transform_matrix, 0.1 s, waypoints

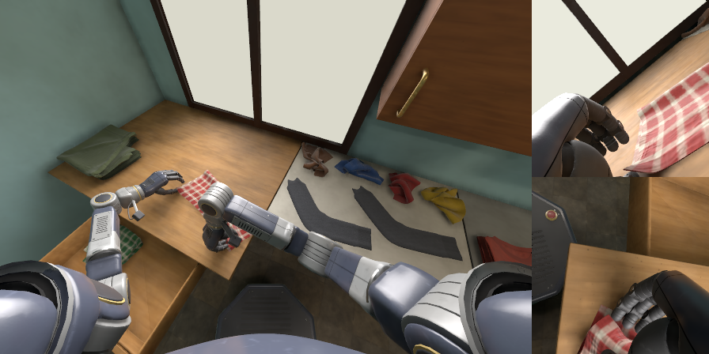R 314 128 786, 24 -35 -90, -52 74 -43, 31, tips 15 24 124, 21 70 125, 4 70 125, -13 70 121, -28 72 109. L 544 376 787, 44 -36 -82, -64 52 -57, 30, tips 15 -25 124, 21 -70 125, 4 -70 125, -12 -71 122, -28 -72 109. Base. Head 0 52. Camera 108 2 1407, 62 0 -79, 0 -100 0
right matrix: -0.822 -0.518 0.236 0.314 -0.569 0.742 -0.355 0.128 0.008 -0.426 -0.905 0.786; gripper: 0.031; thumb: 0.015 0.024 0.124; index: 0.021 0.070 0.125; middle: 0.004 0.070 0.125; ring: -0.013 0.070 0.121; little: -0.028 0.072 0.109
left matrix: -0.629 -0.638 0.445 0.544 -0.778 0.519 -0.355 0.376 -0.004 -0.569 -0.822 0.787; gripper: 0.030; thumb: 0.015 -0.025 0.124; index: 0.021 -0.070 0.125; middle: 0.004 -0.070 0.125; ring: -0.012 -0.071 0.122; little: -0.028 -0.072 0.109
base: 0.000 0.000 0.000
head: 0.001 0.906

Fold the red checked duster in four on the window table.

right matrix: -0.820 -0.521 0.238 0.303 -0.573 0.740 -0.352 0.140 0.007 -0.425 -0.905 0.793; gripper: 0.032; thumb: 0.015 0.023 0.125
left matrix: -0.630 -0.638 0.444 0.532 -0.777 0.520 -0.355 0.387 -0.005 -0.568 -0.823 0.792; gripper: 0.035; thumb: 0.014 -0.020 0.125; index: 0.021 -0.071 0.125; little: -0.028 -0.071 0.109
head: 0.006 0.911
